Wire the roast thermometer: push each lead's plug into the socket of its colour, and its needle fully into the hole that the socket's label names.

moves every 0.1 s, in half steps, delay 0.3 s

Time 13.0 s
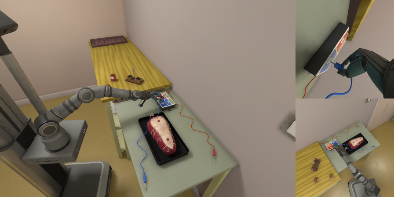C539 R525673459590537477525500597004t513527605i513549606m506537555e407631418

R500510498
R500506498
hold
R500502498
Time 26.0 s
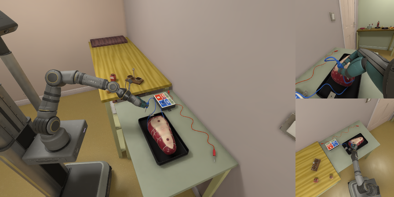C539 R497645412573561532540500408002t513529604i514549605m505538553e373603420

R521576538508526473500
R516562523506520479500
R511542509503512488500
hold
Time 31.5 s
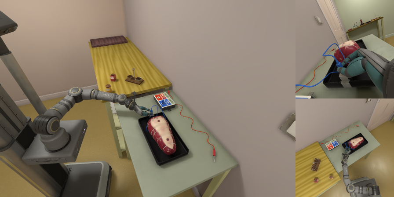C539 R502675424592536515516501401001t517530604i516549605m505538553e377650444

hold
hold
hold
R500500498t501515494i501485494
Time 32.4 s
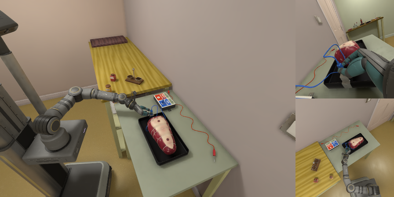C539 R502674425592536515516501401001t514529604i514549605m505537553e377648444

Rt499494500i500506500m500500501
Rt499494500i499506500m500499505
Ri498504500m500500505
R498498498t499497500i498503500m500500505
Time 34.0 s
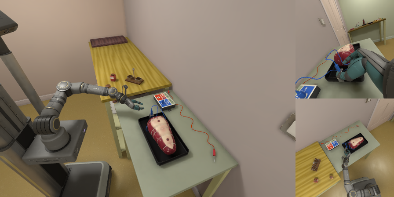C539 R487663430588542522523501403018t513518604i513561605m505537562e361635444

R479448538493474517500
R482460527495480512500
hold
R494488506
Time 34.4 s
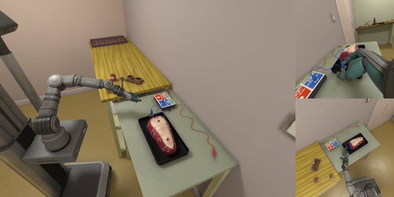C539 R483653439578552534540501408018t513518604i513561605m505537562e357620438

hold
hold
hold
hold
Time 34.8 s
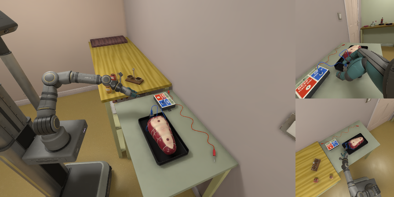C539 R480649443572557539547501412018t513518604i513561605m505537562e356614433

B507499505
B518497514
B532494524
B544492532
B554491539
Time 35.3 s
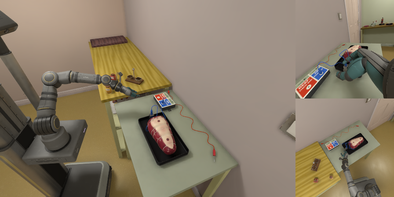C539 R480648443572557540548501412018t513518604i513561605m505537562e356613433

R504500500 B561490544
B565490548
B566490548
B563490546
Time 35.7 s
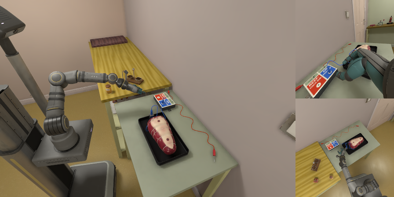C539 R491648453568557546555501417018t513518604i513561605m505537562e369613432

B558491542
B549492537
B539494529
B526495520
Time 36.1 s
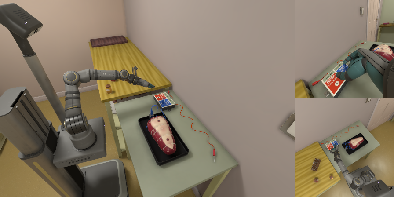C539 R507649471561557554566501425018t513518604i513561605m505537562e388614433

B513498509
hold
R497496497500500500500
hold
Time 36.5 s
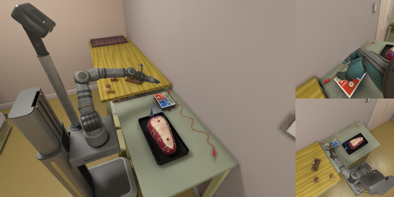C539 R515649483557557559572501430018t513518604i513561605m505537562e401614436

hold
R502500499
hold
hold
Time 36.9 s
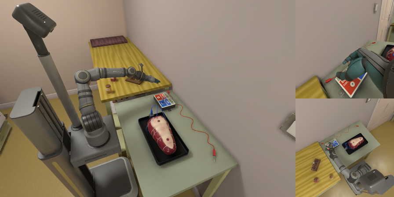C539 R516648484556557560572501431018t513518604i513561605m505537562e401613436

R514506503497494503500t500501500i500498500
R526512511492486506500t501507499i501493499m500500499
R547524520485476511500t500503500i500497500m499500500
R561534529480466516500t500499500i500501500m500500501
R568542533477462517500m500500501
R570546534475458517500
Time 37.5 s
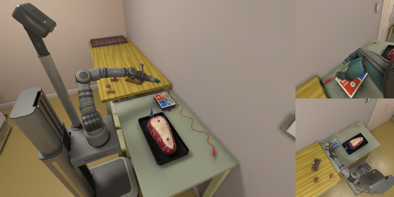C539 R517649484554559560574501433016t513520604i513559605m505537562e403612436

R568548533474458514500
R568552533474456514500
R566556533472456512500
R562560532472456512500
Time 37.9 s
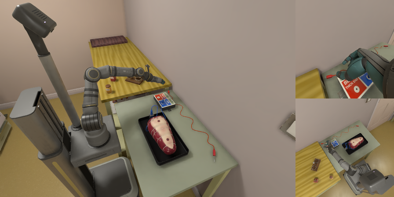C539 R525655489540569561583500445016t513519604i513560605m505537563e419608434

R556564532471456509500
R550568531471458507500
R542572529472460505500
R533570525474462504500
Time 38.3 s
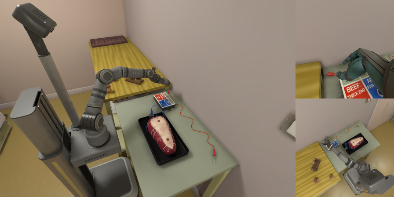C539 R536665495519581555595500468017t513519604i513560605m505537563e438610433

R522560518479468503500
R514546512483476502500
R507528506
R503514503496492499500
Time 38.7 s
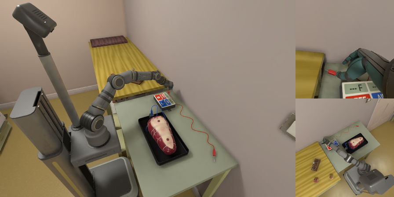C539 R542675499506589545599500487017t513519604i513560605m505537563e452620433

hold
hold
hold
hold
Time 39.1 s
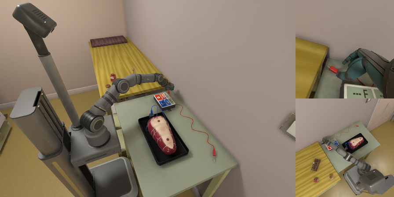C539 R544683501500593537600500500017t513519604i513560605m505537563e457625433

R500506502t500501500i500499500
R499516506t500505499i500495499m500500499
R499530512500498500500t500501500i500499500m500500499
R498538516t500504500i500496500
R501536515500496500500t500499501i500500501m500500501
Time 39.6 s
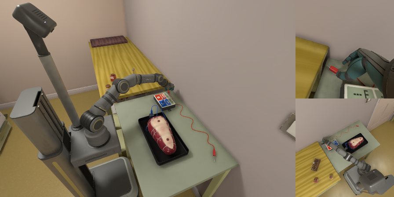C539 R544683501500593538600500501017t513519604i513560605m505537563e457625433

R499530512t500503500i500496500m500500501
R501518506t500503500i500495500
Rt500504500
Rt500503500i500495500
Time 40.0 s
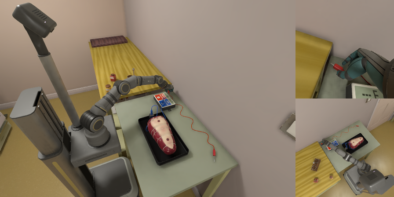C539 R543688503499593537600500502012t513522604i513557605m505537562e458629434

Rt499503500i500495500
Rt500503500i501495500
Rt500503500
Ri500496499
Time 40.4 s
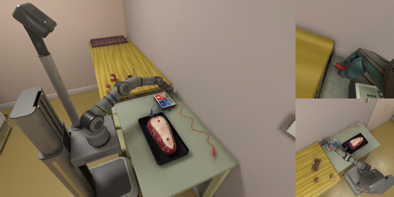C539 R543690504499593537600500503006t513525604i513551605m505537563e458631435

Rt501506498i501493497m500500498
R500498498t501510497i502489496m500500497
R500492498496496501500i502490496
R500484498490490500500t501511497i501490497m500500497
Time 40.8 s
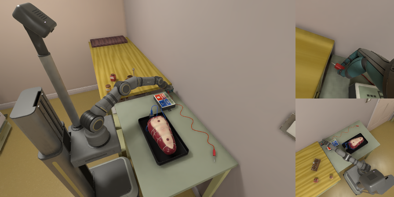C539 R543690504499593537600500503004t513526605i513550606m505537563e458631435

R497472497482482498500m500500497
R495464495476478498500
R490460491472474497500
R489460487470472497500i502489496m500500497
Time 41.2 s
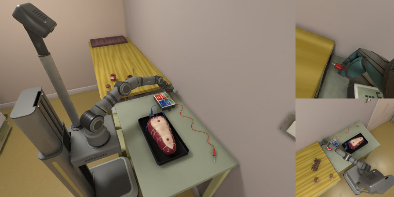C539 R543689504498594535600500506003t513527604i513548605m505537559e459631434

R483462486468472494500
R481462483467472492500
R478464482466474490500m500500498
R478466480466474490500
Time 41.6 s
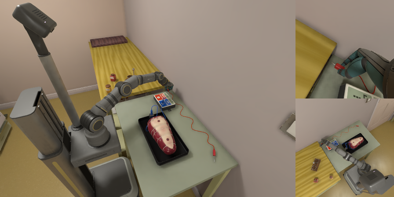C539 R542684503496598520598500519003t513527604i513548606m505537556e460632434

R476470480466474488500
R475470477464474487500m500501499
R473474477465476485500
R471474474463476483500
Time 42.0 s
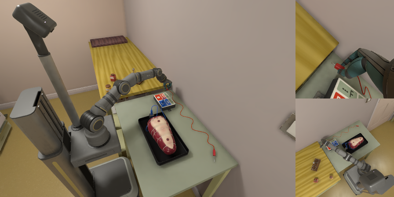C539 R539679500500600501594500533003t513527604i514548606m505537554e458629434

R471476474463476483500
R469478474464476481500
R469480474464478479500
R469482474464478477500
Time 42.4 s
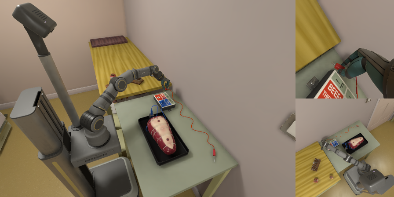C539 R535675496508599485590500544004t513527604i514548606m505538553e453623434

R467484473463478474500
R467484473463478474500
R468488472463480473500
R468490472464480471500
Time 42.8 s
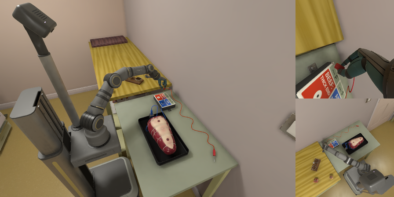C539 R530671491524591466582500557004t513527604i514548606m505538553e445617435

R466492469462482468500
R466494469463482466500
R464500469463482464500
R466506469465482465500
